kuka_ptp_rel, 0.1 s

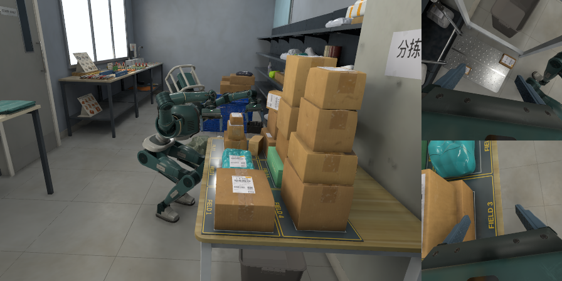R joints 152 43 -119 118 105 -106 119, 382 -270 832, 29 -49 -82, -86 -51 0, 100. L joints 122 70 -102 99 112 -82 -21, 476 317 757, 28 -32 -90, -78 -62 -2, 110. Torso joints 21. Base. Camera 1012 -1654 1307, -39 86 -34, 91 42 3

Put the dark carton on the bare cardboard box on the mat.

L: PTP_REL {A1 -0.75, A2 0.34, A3 -0.18, A4 1.14, A5 -0.56, A6 1.06, A7 0.52}
L: GRIP(102.8)
